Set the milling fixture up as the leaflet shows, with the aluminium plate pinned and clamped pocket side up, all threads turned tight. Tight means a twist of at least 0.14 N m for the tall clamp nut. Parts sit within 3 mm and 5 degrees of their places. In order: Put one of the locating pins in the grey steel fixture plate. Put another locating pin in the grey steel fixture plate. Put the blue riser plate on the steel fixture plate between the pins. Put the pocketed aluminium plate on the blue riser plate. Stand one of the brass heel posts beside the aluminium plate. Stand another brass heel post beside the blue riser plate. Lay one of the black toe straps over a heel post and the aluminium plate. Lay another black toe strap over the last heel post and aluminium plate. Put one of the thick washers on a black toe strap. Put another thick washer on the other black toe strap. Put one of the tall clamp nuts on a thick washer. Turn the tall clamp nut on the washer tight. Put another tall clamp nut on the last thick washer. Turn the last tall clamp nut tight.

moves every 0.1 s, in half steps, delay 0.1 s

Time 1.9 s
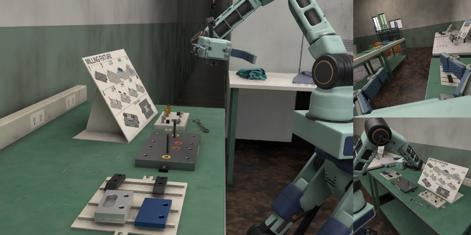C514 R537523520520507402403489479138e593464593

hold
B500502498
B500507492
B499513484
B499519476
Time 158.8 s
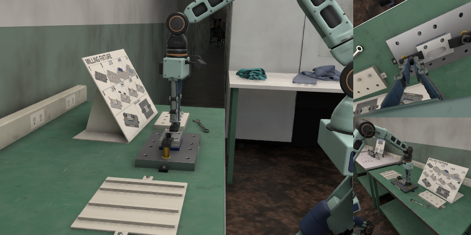C514 R501572541501600500465501407012e578461531

R500502497501610499500
R500502497500608500500
R500504497500610500500
R500504497500610500500
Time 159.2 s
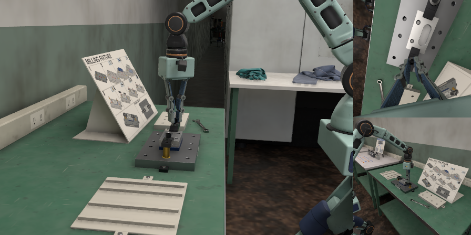C514 R501572541501600501411501455012e577460525

R499504499500612500500e494500480
R497504497500610500500
R497504497500608500500
R497504497500610500500
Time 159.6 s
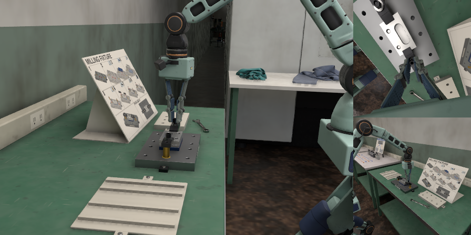C514 R501572541501600501407501536012e576460520

R497504497500600500500
R497504497500562500500
R496504499500522500500
hold
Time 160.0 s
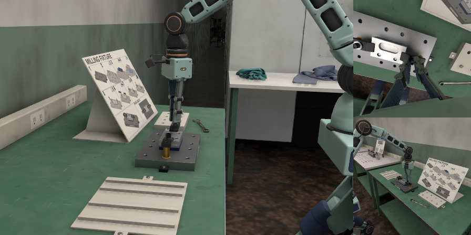C514 R501572541501600501460500592012e574461516

R496504499500500500500
hold
hold
R500500500500500500500
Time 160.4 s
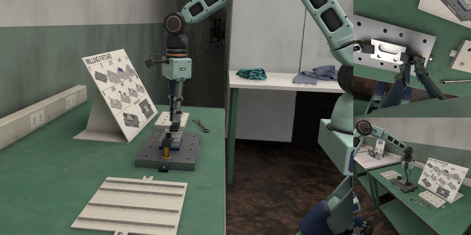C514 R501572541501600501462500593012e574461515

hold
hold
hold
R497502500500498500510
R496502499500494500508
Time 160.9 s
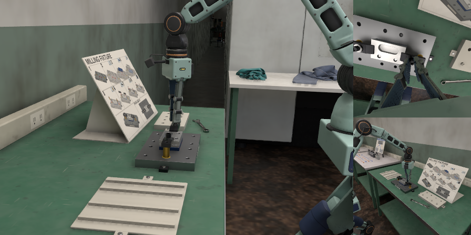C514 R501572541501600501463500593012e574461515

R499502499500482500500
R500502500500464500500
R500500500500436500500
R500500500500410500500
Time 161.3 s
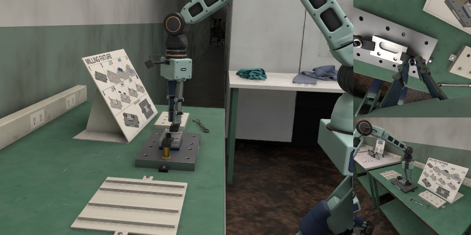C514 R501572541501600501453500588020e574461516

R501500501500400500500
R501500501500396500500
R500500500499398501500
R500498500500400500500
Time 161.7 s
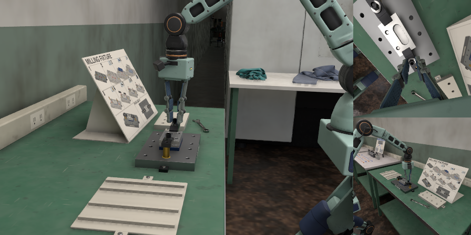C514 R501572541501600501405501530020e575460521

R500498500500398500500
R499500499499396499500
R500502500499398499500
R500500500500398500500e507504531
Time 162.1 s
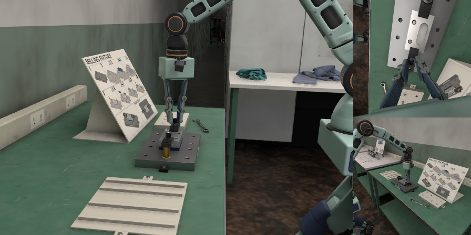C514 R501572541501600501411501455020e577461525

R500500500500396500500
R501500501500398500500
R500500500499396499500
R500500500499396499500
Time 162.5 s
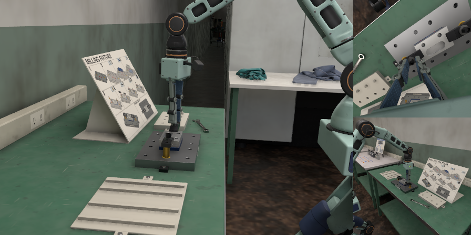C514 R501572541501600501459501409020e578461531

R500500500500398500500
R500500500500398500500
R500500500500398500500
R500502500500398500500
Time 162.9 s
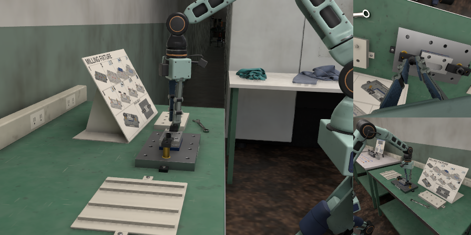C514 R501572541501600501545500411020e579462536

R500500500500396500500e504510534
R500500500500398500500
R501500501499398499500
R500500500499396499500
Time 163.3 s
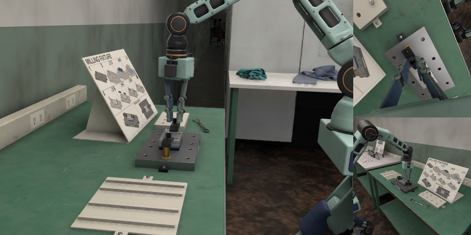C514 R501572541501600501591500459020e580464543

R500500500500398500500
R500500500500398500500
R500500500500398500500
R500500500500406500500
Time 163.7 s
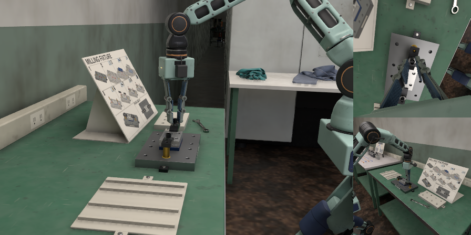C514 R501572541501600501589499545020e581467549

R500500500500442500500
R500500500500480500500
hold
hold
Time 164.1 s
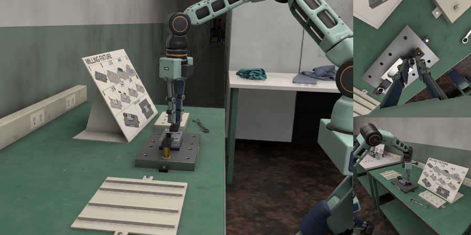C514 R501572541501600501560499580020e581469553

R500500500500502500480
R500500500500506500500
R500500500500518500500
R500500500500534500500e500500497
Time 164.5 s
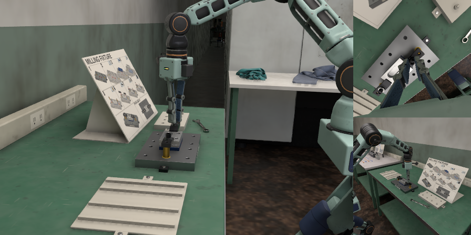C514 R501572541501600501562499579013e581469553

R500500500500564500500
R500500500500588500500
R499500499500600500500
R499500499500602500500
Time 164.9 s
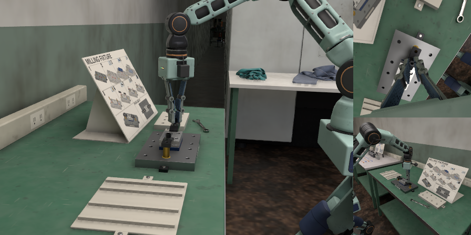C514 R501572541501600501590499543012e581468549

R499502499500604500500
R499502499501602501500
R499502499501602501500
R499502499500604500500
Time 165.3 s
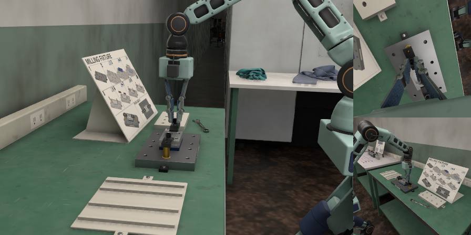C514 R501572541501600500597499476012e580464542

R499502499500604500500
R499502499500602500500
R499502499500604500500e495494479
R499502499500604500500
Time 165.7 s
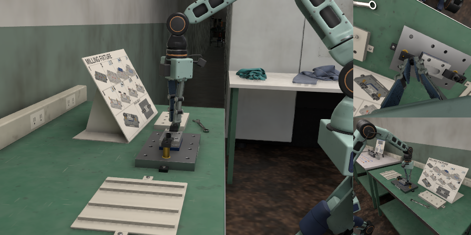C514 R501572541501600500543500410012e579462536

R499502499500602500500
R499502499500602500500
R499502499500604500500
R499502499501602501500
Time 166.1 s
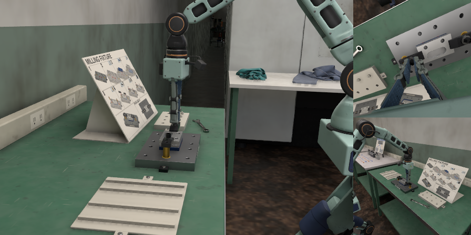C514 R501572541501600500466501406012e578461531

R499502499503604500500
R499502499500604500500
R499502499500602500500e495500485
R499502499500604500500
